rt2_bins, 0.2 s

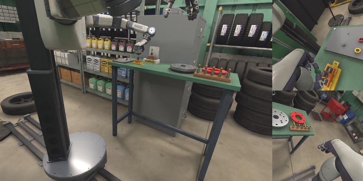R 556 -285 1214, 0 0 -100, 100 0 0, 96, tips 15 -12 123, 21 106 124, 4 106 125, -13 107 122, -28 104 102. L 537 322 962, 0 0 -100, 99 16 0, 3, tips 18 -33 107, 18 -58 109, 7 -44 65, -10 -42 58, -22 -41 53. Base. Camera 230 -903 1129, 22 90 -38, 97 -22 5

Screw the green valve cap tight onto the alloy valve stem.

0 128 128 128 128 128 128 0 128 128 128 128 128 128 128 128 128 128 128 128 128 128 128 129 128 128 127 126 156 226 128 132 129 127 123 127 128 128 129 128 128 129 128 128 129 128 128 128
